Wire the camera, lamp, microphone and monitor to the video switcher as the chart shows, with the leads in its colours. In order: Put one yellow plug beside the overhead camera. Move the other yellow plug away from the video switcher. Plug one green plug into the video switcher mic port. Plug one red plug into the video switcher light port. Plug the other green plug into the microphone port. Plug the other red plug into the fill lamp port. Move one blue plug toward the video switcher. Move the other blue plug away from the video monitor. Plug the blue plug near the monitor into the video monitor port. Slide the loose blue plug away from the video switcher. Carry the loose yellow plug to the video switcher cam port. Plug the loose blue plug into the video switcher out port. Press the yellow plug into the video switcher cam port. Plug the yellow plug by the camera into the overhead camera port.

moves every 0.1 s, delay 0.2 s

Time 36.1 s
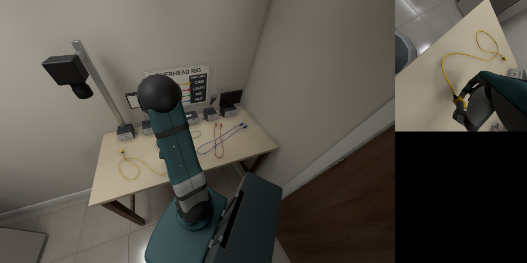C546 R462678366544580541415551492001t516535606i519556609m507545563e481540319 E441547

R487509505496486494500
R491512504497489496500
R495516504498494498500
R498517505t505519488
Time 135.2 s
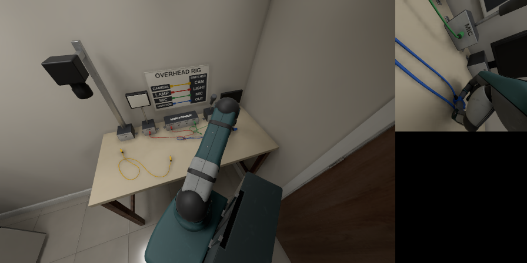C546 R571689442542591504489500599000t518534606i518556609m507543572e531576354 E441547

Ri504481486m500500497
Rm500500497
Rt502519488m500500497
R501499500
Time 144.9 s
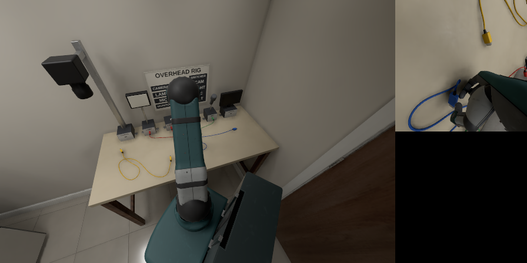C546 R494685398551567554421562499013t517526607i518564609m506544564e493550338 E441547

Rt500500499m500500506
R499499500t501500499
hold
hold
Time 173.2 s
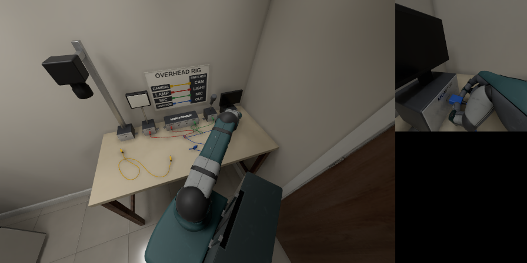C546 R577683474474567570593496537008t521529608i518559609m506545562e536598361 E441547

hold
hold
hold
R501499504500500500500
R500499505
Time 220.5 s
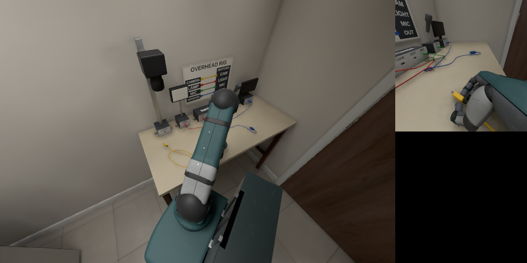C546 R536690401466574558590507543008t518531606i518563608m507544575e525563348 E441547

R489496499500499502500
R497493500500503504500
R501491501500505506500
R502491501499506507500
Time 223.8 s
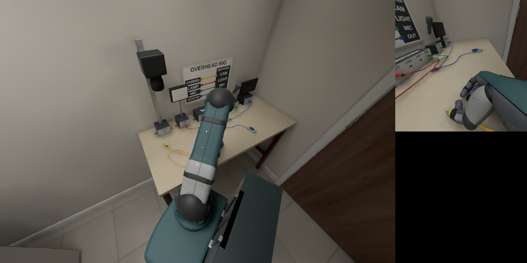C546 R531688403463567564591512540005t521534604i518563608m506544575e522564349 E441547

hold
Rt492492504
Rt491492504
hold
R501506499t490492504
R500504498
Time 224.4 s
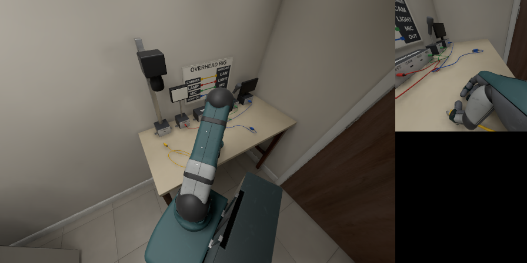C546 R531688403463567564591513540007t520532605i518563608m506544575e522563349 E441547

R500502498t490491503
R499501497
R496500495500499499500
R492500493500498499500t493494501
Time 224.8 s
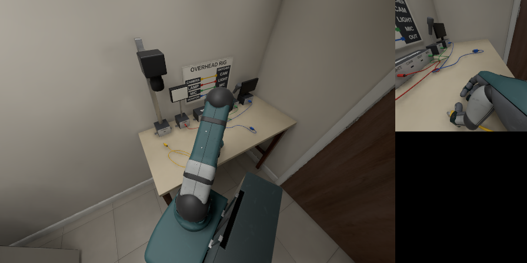C546 R530686403462567564591513540011t516528607i518563608m506544575e522562348 E441547

R490500493t495498499
R489502493500498500500t498500499
R490502494500498500500t499500499
R494502497t500499499
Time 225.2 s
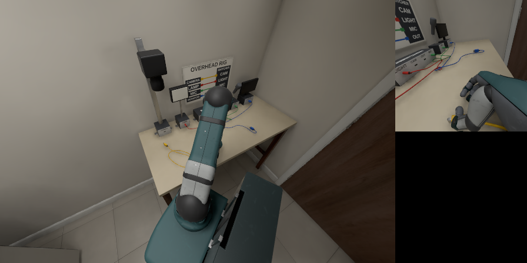C546 R527686400461568563590512542012t513526606i518563608m506544575e520561348 E441547

hold
Rt502498500
Rt502498501
Rt502498501
Rt502498501
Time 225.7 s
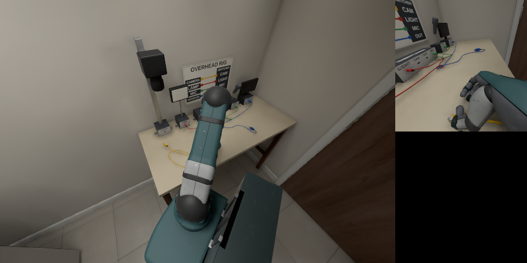C546 R525686399460568562589513543013t514526605i518563608m506544575e520562348 E441547

hold
Rt502503501
Rt501506500
hold
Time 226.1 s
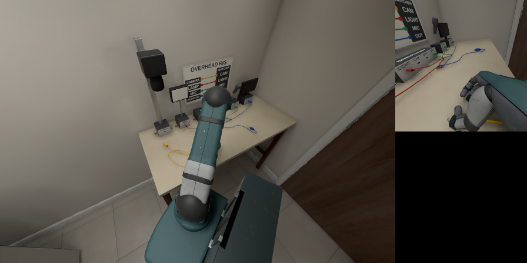C546 R525687399460568562589512543015t516524606i518563608m506544575e520562348 E441547

hold
R495499497499497497500
R490497493497493494500t500501500
R488498491498493494500
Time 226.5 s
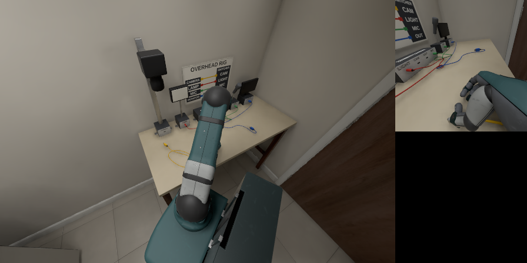C546 R525687399460568562589512544009t517530606i518563608m506544575e519562348 E441547

R489500491501495495500
R493503493502496496500
R497507497
R501507502
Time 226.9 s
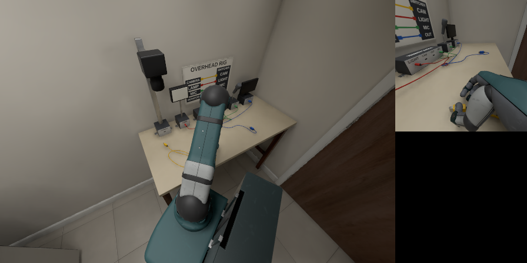C546 R521686395461572558585505552008t517531606i518563608m506544575e518562349 E441547

R505503507501501499500
R509501510
R512500511500502500500
R514500510500503500500
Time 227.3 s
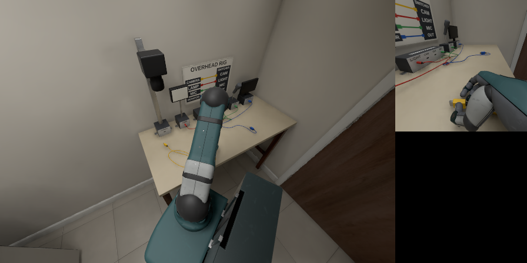C546 R522688397462572558585503552008t517531606i518563608m506544575e519564350 E441547

R514500509500503500500
R513500508
R513499507500502500500
R509497505
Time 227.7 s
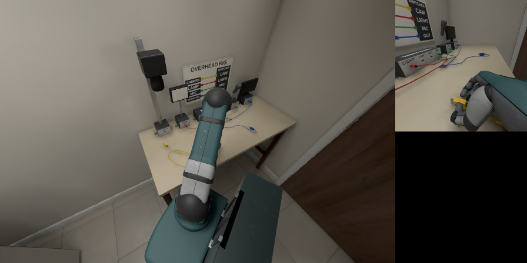C546 R527688401464572560587503549008t517531606i518563608m506544575e521564350 E441547

R503494501500500499500
R501492496501499498500
R501492493501500498500
R501495494501500498500
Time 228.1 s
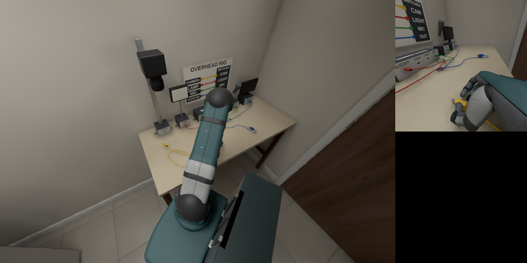C546 R530686402466572560588501548008t517531606i518563608m506544575e522562348 E441547

hold
R500500500
hold
hold
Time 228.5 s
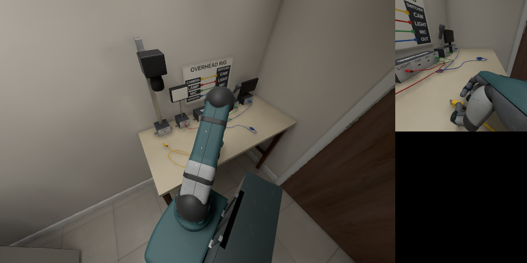C546 R530685401467572561587499549008t517531606i518563608m506544575e522562347 E441547

R500499504503498495500
R500498507507495490500
R501498506509495488500
R503498503509496487500
R504498502510496487500
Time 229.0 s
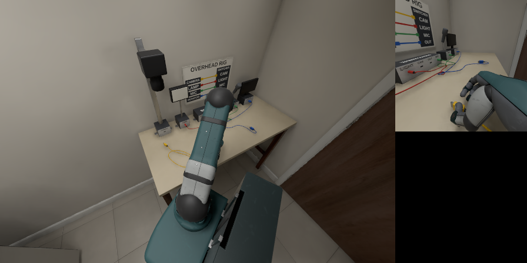C546 R531684403470571564584488552008t517531606i518563608m506544575e523565350 E441547

R504498502510497488500
R503499502508498490500
R503500502507499492500
R502502501
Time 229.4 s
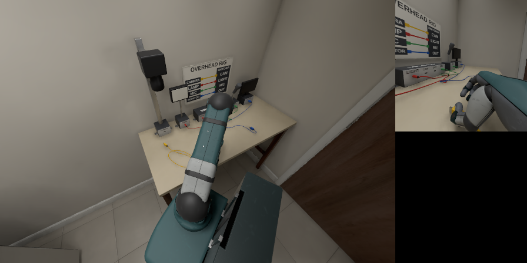C546 R533683404480566572578466553008t517531606i518563608m506544575e525573354 E441547

R501504500
R500503500
R500503500
R500503500
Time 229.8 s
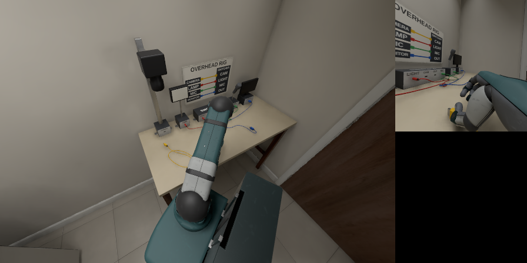C546 R534684405482563575575459552008t518531606i518563608m506544575e526576356 E441547

R500504500
R499504500499500501500
R498503500497500502500t498497502
R498503500496500503500
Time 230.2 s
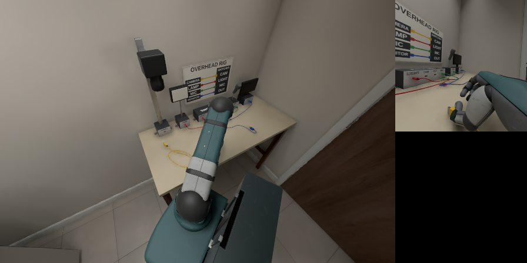C546 R533684405482564575575460552006t519533605i518563608m506544575e526576357 E441547

R498502500497500504500t497496503
R499502499496501504500
R499502499496501504500t497496502
R499502499496501504500
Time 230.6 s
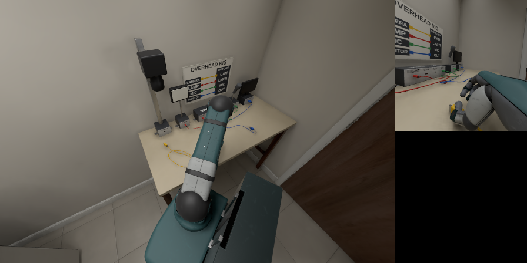C546 R532685404479566572577466553007t519532606i518563608m506544575e525573355 E441547

R499503499496501504500t496496502
R499503499496501504500t496496502
R498503499495501504500
R498503499495501504500
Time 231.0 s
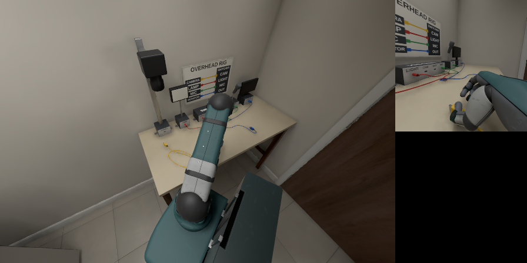C546 R532685404476569569580474554007t519531606i518563608m506544575e524570353 E441547

R499503499496501504500t495496501
R499503499496501504500
R499504499495501504500
R499503499495501504500
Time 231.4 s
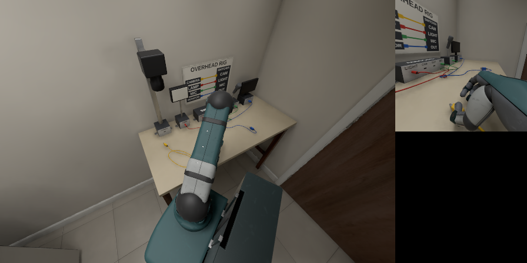C546 R531685404473571565582482554008t518530606i518563608m506544575e523567351 E441547

R499503499496501504500t496496501
R498504499496502505500
R498504500496502505500t497497501
R498503500496501504500
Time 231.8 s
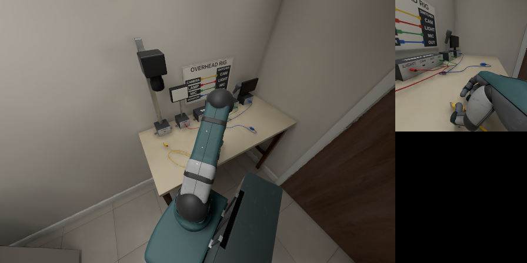C546 R531686403470573561584490553009t517530606i518563608m506544575e523564349 E441547

R499504499496501504500
R499504499496502504500t497498501
R498504499495502505500t497498501
R498505499495502505500t497498500
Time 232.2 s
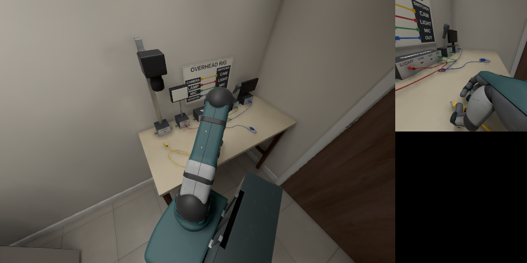C546 R530686403467575558586498552009t517530605i518563608m506544575e522562348 E441547

R498505499495503506500t497499500
R498505499495503506500t497500500
R498505499495503506500
R499505500496503505500
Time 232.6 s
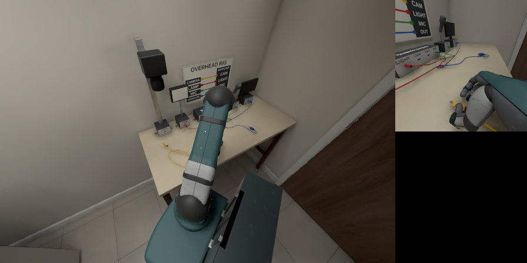C546 R529687403463576554587509548011t517528604i518563608m506544575e521560346 E441547

R499505500497503504500
R498503500497502504500t502502501
R498502499497502503500
R499502499
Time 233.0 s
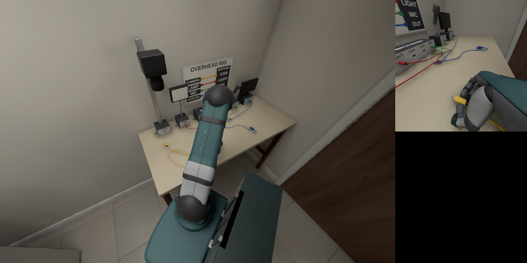C546 R529689402460576551588517543010t515529605i518563608m506544575e520559346 E441547

Rt501500500i500498499m500500499
R499502500t501502499i501496498m500499497
Ri501495498m500500497
Rt500502500i500499499m500500497
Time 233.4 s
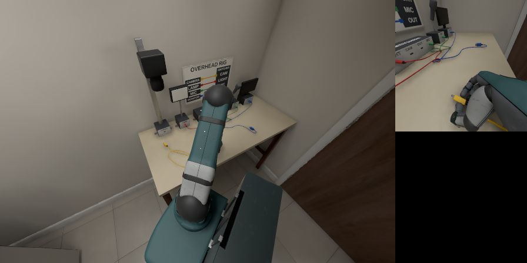C546 R528690402459576550588520542009t517530606i518563608m506544574e520559346 E441547

Rt500499501i499503501m500500502
Rm500500502
Rt500499501m500500502
Rm500500502
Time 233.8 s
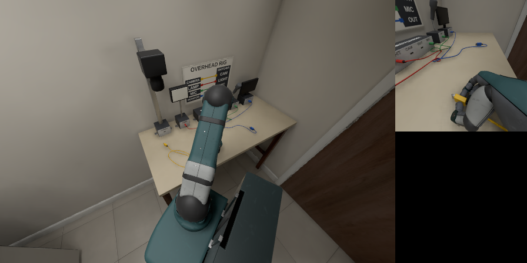C546 R528690402459576550588520542007t518531606i518562607m506544573e520560346 E441547

Rm500500502
R500498499502500499500m500500502
R501494498505499497500m500500502
R501491498508498495500m500500501
R502489499510497493500m500500499
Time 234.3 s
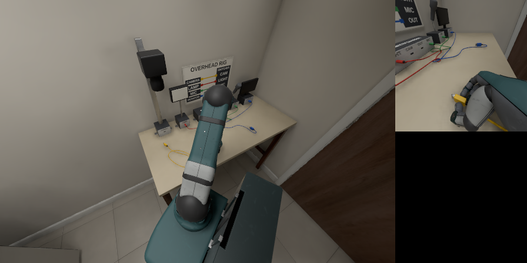C546 R528689402460575552589518543008t518531606i518563607m506543575e521559346 E441547

R502492499510498493500m500500499
R501495500509498494500
R500498500507499496500
hold
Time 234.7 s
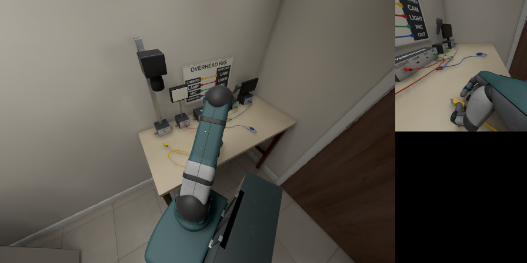C546 R529685401465571560588504547008t518531606i518563607m506543574e522561347 E441547

hold
hold
R500500502t500505500i500495500
R499500504
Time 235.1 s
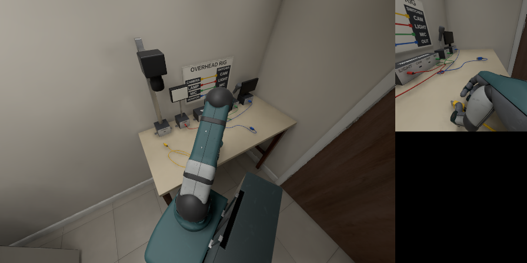C546 R529685402466569563588499548008t518531606i518563607m506543574e522563348 E441547

R499501503
R500501501t500502500i501495500
R501501500i501495500
R500502500t500501500i501495500
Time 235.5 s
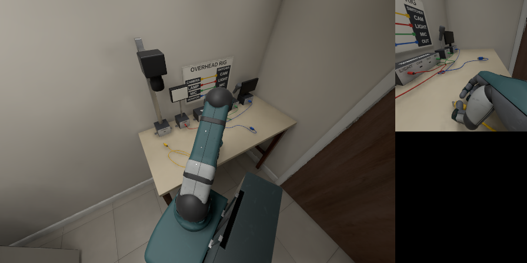C546 R529685403466569563588499548000t518535606i518558608m506543574e522563349 E441547

R500502500t500502500i500495500
R500502500t500503500
R500503500t500503500
R499504500t500504500
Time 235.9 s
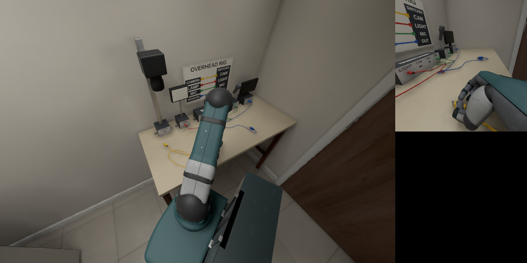C546 R529686403466569563588499548000t518537607i519552608m506543574e522564349 E441547

R498503499t500504500
R497503499500499500500t499504500
R495503499t499502499i501496498
R493504498499499500500t500509494i502489493m500500497
